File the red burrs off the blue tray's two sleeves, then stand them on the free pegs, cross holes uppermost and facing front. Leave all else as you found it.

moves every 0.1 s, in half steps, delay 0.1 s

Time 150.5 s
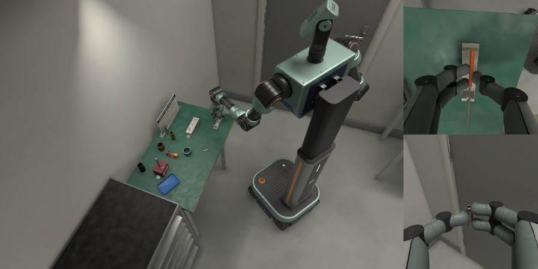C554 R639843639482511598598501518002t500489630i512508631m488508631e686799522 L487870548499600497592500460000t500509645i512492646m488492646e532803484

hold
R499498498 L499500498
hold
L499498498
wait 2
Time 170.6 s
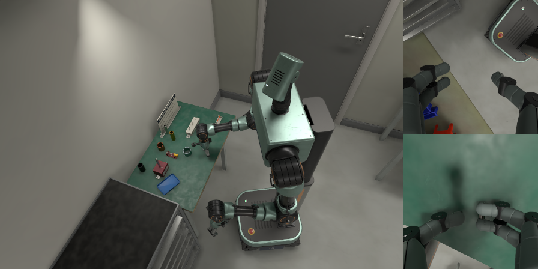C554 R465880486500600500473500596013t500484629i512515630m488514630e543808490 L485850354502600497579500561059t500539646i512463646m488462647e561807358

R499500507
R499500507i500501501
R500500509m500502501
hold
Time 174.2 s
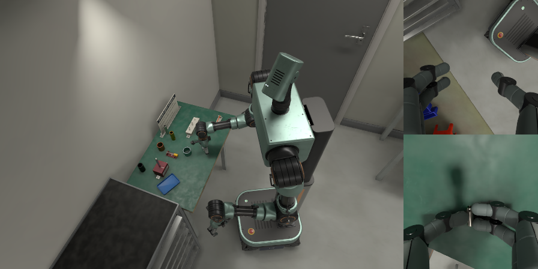C554 R463882491500600500473500596003t500488630i512509631m488509631e541807494 L485850354502600497579500561059t500539646i512463646m488462647e561807358

Rt500502498i500498498m500498498
Rt500504497
Rt500504498i500498499m500498499
R503496501m500497499
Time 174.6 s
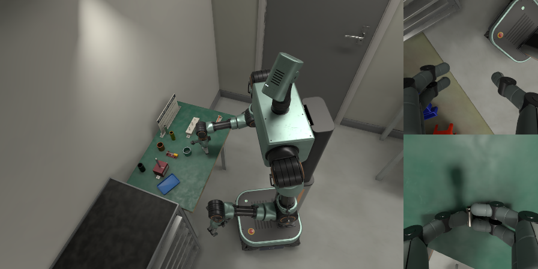C554 R463882491500600500473500596003t500488629i512509630m488508630e541807494 L485850354503600497579500561059t500539646i512463646m488462647e561807358

R503492501t500504498i500497499
R501486502t500505497i500496498m500496498
R500476500t500506497
R501466502
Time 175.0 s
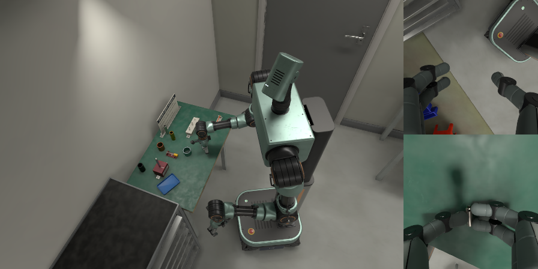C554 R463879491500600500473500596003t500489629i512509631m488508631e542807494 L485850354502600497579500561059t500539646i512463646m488462647e561807358

R499454507500500504500t500507496i500495497m500495497
R496452514499502512500
R492478523496502522500
R487504532494502532500
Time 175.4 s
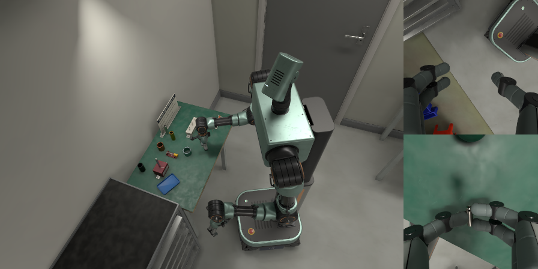C554 R461871493491600499474498596003t500489630i512509631m488508631e546806499 L485850354503600497579500561059t500539646i512463646m488462647e561807358

R485516533492502536500
R483510527488502538500
R481504519487502536500
R482496514487502536500
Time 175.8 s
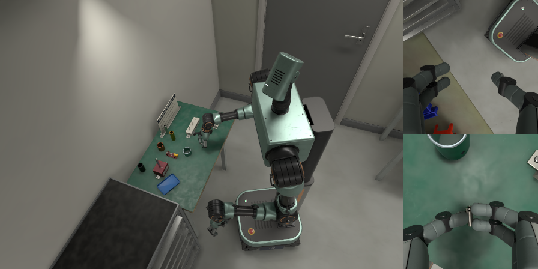C554 R457874499467594492475499597003t500489630i512509631m488508631e554803509 L485850354502600497579500561059t500539646i512463646m488462647e561807358

R481490512487502536500
R482484514487502536500
R482478514487502536500
R482474514487504536500
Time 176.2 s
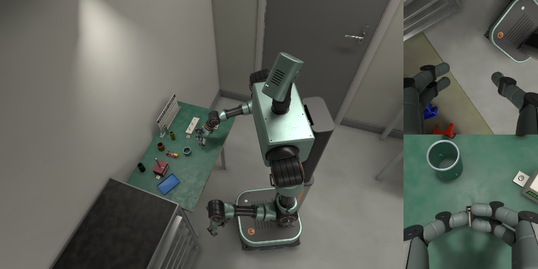C554 R453872501447583485477502597003t500489630i512509630m488508631e559800515 L485850354503600497579500561059t500539646i512463646m488462647e561807358

R483468516487506536500
R484466517487508536500
R484462522487510536500
R484460526491510534500
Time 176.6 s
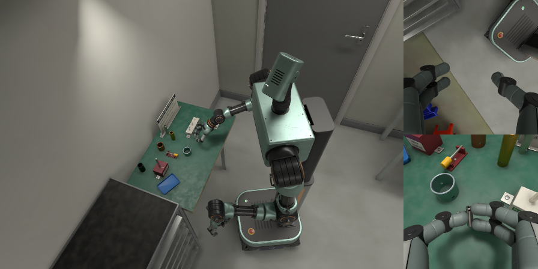C554 R448864505425563481481506598003t500489630i512509630m488508631e565796521 L485850354503600497579500561059t500539646i512463646m488462647e561807358

R486458534494514535500
R489456540495516534500
R494456548497520533500
R496458556500524534500
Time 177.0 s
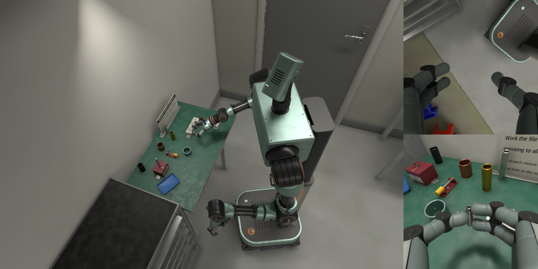C554 R445855513411543488490507599003t500489630i512509630m488508631e568793524 L485850354503600497579500561059t500539646i512463646m488462647e561807358

R500462565503528532500
R506464571503530528500
R512470575506532524500
R518474577508534520500
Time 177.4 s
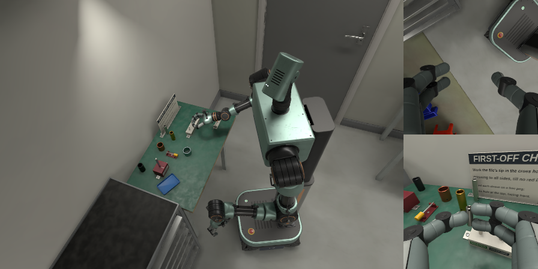C554 R445847529403524508509505599003t500489630i512509630m488508631e569792526 L485850354502600497579500561059t500539646i512463646m488462647e561807358

R524480576509536518500
R527482572510536515500
R524488558508530511500
R521492543506522508500
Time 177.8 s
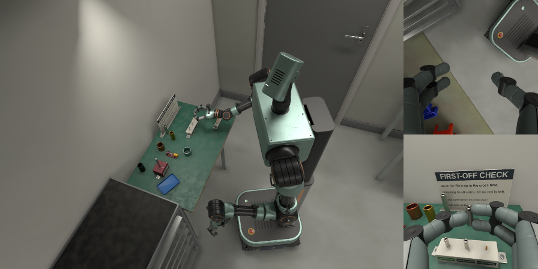C554 R450844544406513532532500595003t500489630i512509630m488508631e570791525 L485850354502600497579500561059t500539646i512463646m488462647e561807358

R511496521502512504500
R505496506
hold
hold
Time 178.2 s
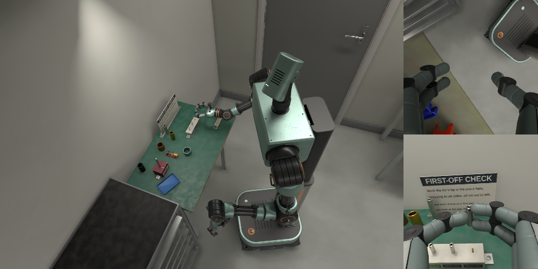C554 R451843547408511537537500593003t500489630i512509630m488508631e571791525 L485850354502600497579500561059t500539646i512463646m488462647e561807358

hold
hold
hold
R501498497
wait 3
R496514500
R488530504
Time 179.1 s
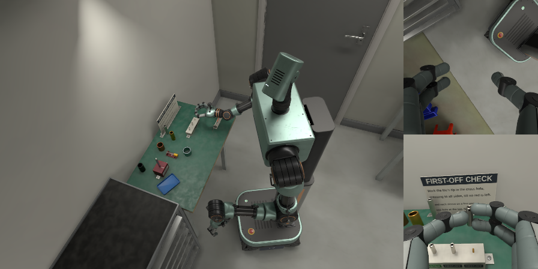C554 R451844547408511537537500593003t500489630i512509630m488508631e570792524 L485850354502600497579500561059t500539646i512463646m488462647e561807358

R483546507503500501500
R480556508
R480558508
R484552508
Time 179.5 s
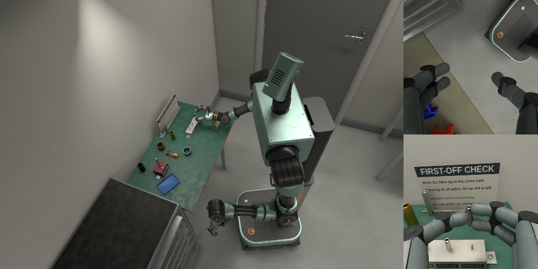C554 R447854549408510537537499593003t500489630i512509630m488508631e564797520 L485850354502600497579500561059t500539646i512463646m488462647e561807358

R491544505
R496536502
R499528498t500507495i500495498
R501522497
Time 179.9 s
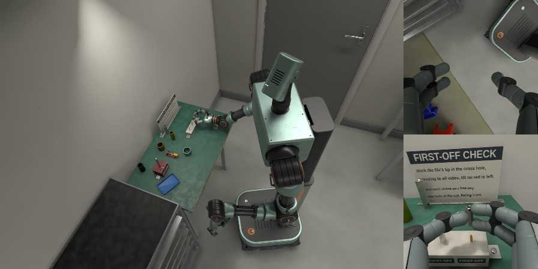C554 R445864549408510537537499593003t500489629i512509630m488508631e553802514 L485850354502600497579500561059t500539646i512463646m488462647e561807358

hold
R502504499
hold
hold
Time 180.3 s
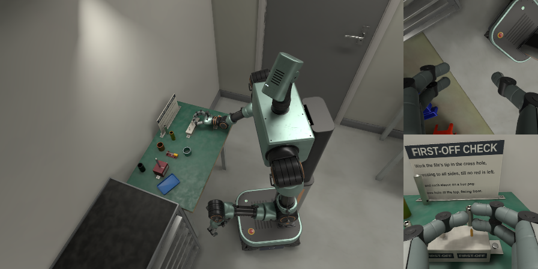C554 R445865549408510537537499593003t500489629i512509631m488509631e552802513 L485850354503600497579500561059t500539646i512463646m488462647e561807358

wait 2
R504500500498500501500
R504502500
R504504500
R502504499
R502506499
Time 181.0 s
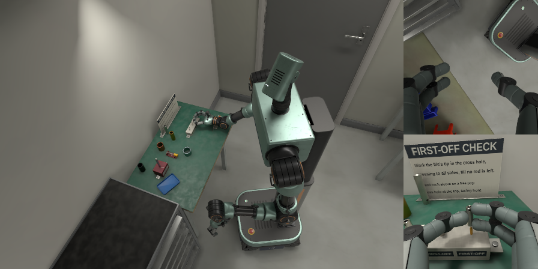C554 R445866549408510537537500593003t500489629i512509631m488509631e551802513 L485850354503600497579500561059t500539646i512463646m488462647e561807358

R502506499
R502508499
R502506499
R502506499
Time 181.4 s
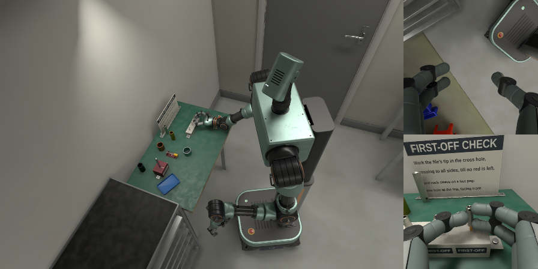C554 R445868549408510537537500593003t500489629i512509631m488509631e550803512 L485850354502600497579500561059t500539646i512463646m488462647e561807358

R502504499
R502502499
hold
hold
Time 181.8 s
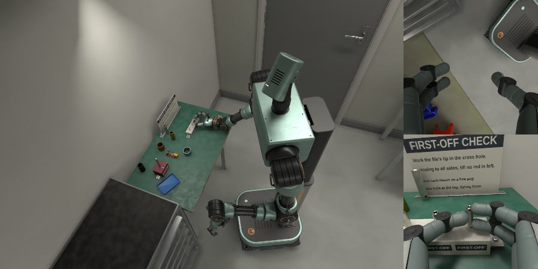C554 R445869549408510537537500593002t500489629i512509631m488508630e548803511 L485850354503600497579500561059t500539646i512463646m488462647e561807358

R502498499
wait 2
R502498499t500504498i500498499m500497499
Rt500500501i500499500m500499500
Rt500498500i500502500m500502500
Rt500497500i500503500m500503500
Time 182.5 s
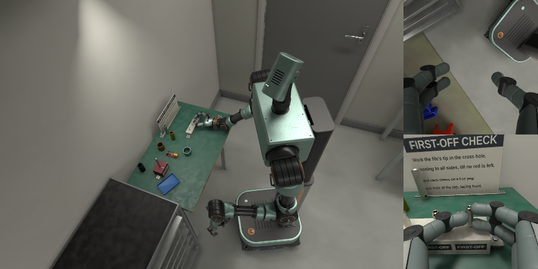C554 R445870549408510537537500593003t500489630i512509631m488509631e548803511 L485850354503600497579500561059t500539646i512463646m488462647e561807358

Rt500496500i500505500m500505500
Rt500497500
Ri500503500
hold
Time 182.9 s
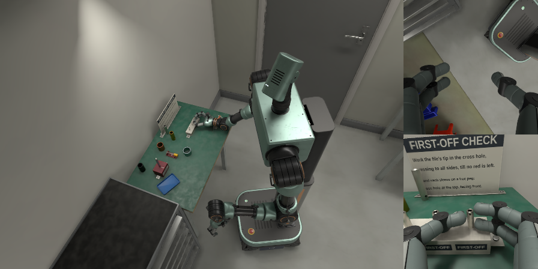C554 R445870549408510537537500593010t500485630i512513631m488513631e548803511 L485850354503600497579500561059t500539646i512463646m488462647e561807358

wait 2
R504498500
R508498498
R512494496
R514488493
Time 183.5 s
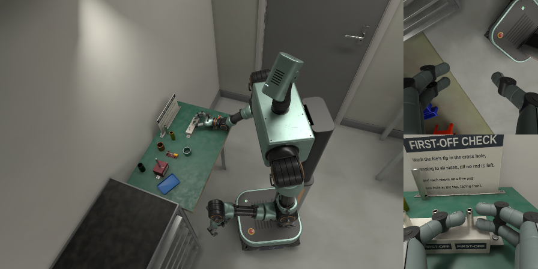C554 R446870549408510537537500593012t500485630i512514631m488514631e549803511 L485850354503600497579500561059t500539646i512463646m488462647e561807358

R513482495
R512476496
R508474498
R505478497
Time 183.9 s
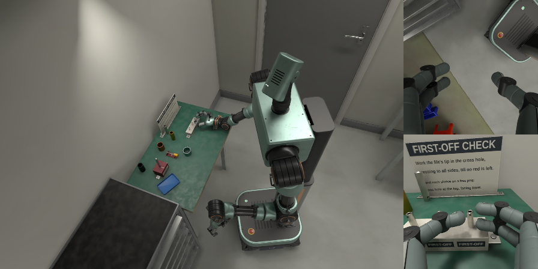C554 R448866548408511537537500593012t500485630i512514631m488514631e555802513 L485850354503600497579500561059t500539646i512463646m488462647e561807358

R504484498
hold
R504496498500498500500
hold
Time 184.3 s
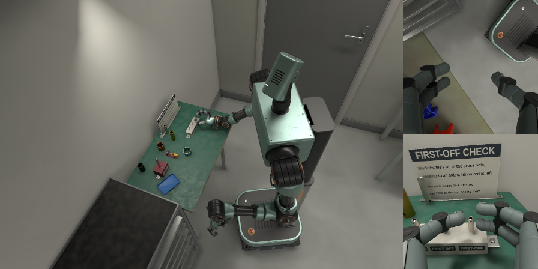C554 R448864548408510537537500593012t500485630i512514631m488514631e557801514 L485850354503600497579500561059t500539646i512463646m488462647e561807358

hold
R501480502
R504458503
R510436502501502502500
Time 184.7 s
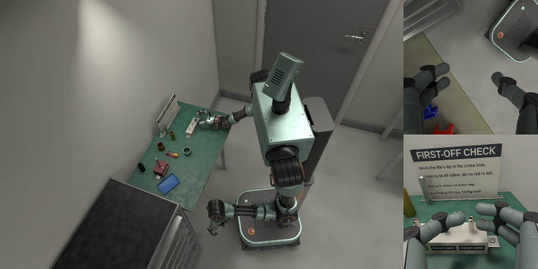C554 R448861548407511536536500593012t500485630i512514631m488514631e560800516 L485850354503600497579500561059t500539646i512463646m488462647e561807358

R518424500t500497500i500504500m500504500
R531418490t500488501i500512500m500512500
R543422479t500481502i500520503m500520503
R553428472t500480507i500520507m500520507
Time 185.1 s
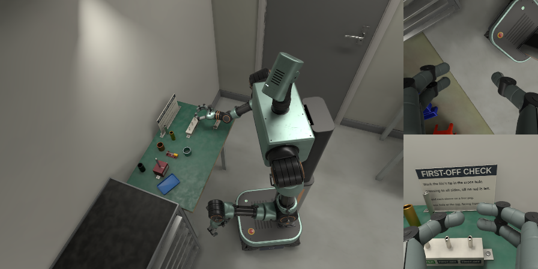C554 R451848548408510537537500593018t500481630i512517631m488517631e569794522 L485850354503600497579500561059t500539646i512463646m488462647e561807358

R554434474500500500500t500486507
R550444478i500508505m500508505
R539456484i500503502
R520476492
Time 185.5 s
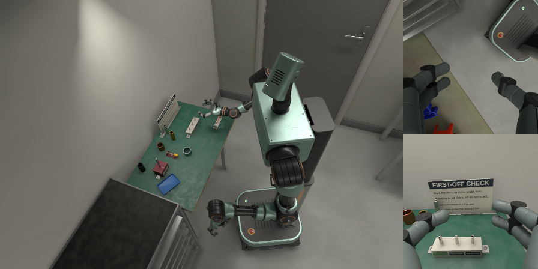C554 R463834542408511537537500593059t500461637i512537638m488537638e582781532 L485850354502600497579500561059t500539646i512463646m488462647e561807358

R507490496
hold
hold
hold
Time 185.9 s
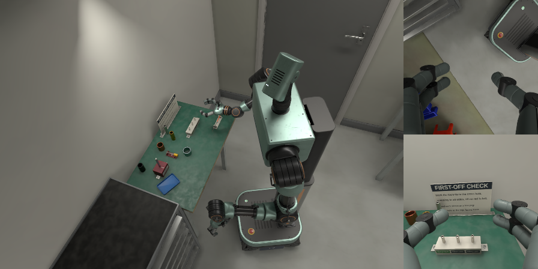C554 R465832542408511537537500593060t500461638i512538639m488538639e582780532 L485850354502600497579500561059t500539646i512463646m488462647e561807358

hold
hold
hold
hold
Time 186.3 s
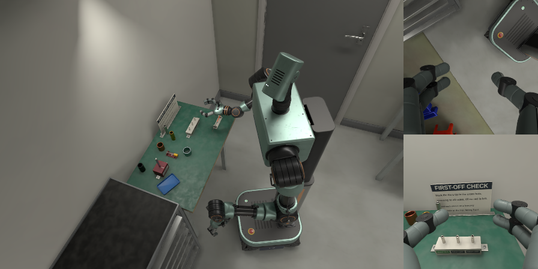C554 R465832542408511537537500593060t500461638i512538639m488538639e582780532 L485850354502600497579500561059t500539646i512463646m488462647e561807358

hold
hold
hold
hold
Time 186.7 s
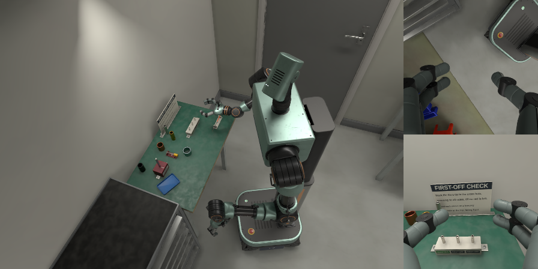C554 R465832542408511537537500593060t500461638i512538639m488538639e582780532 L485850354502600497579500561059t500539646i512463646m488462647e561807358

done
